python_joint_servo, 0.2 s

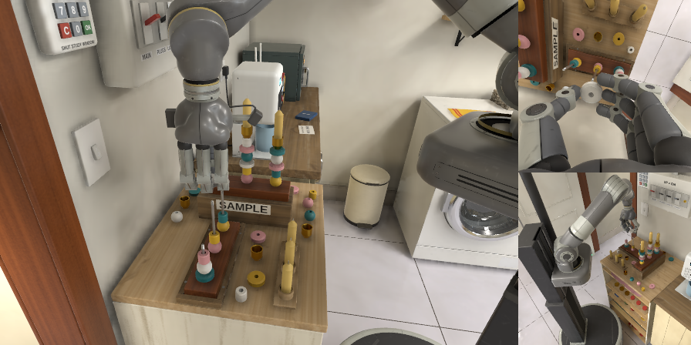R joints -14 48 52 98 -65 69 -75, 428 435 235, 3 -3 -100, -76 64 -4, 35, tips 0 -53 176, 30 -3 167, 0 5 171, -30 -4 167. Torso joints 892. Base. Camera -44 728 564, 65 -59 -48, -66 -75 2
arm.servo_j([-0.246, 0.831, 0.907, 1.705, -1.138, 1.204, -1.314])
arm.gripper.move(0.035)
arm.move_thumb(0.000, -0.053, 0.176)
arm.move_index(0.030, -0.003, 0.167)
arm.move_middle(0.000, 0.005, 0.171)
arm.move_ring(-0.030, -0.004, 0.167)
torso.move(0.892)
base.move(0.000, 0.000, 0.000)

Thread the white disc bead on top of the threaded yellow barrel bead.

arm.servo_j([-0.252, 0.840, 0.895, 1.717, -1.149, 1.175, -1.288])
arm.gripper.move(0.020)
arm.move_thumb(0.000, -0.048, 0.175)
arm.move_index(0.030, -0.004, 0.167)
arm.move_middle(0.000, -0.001, 0.169)
arm.move_ring(-0.030, -0.003, 0.167)
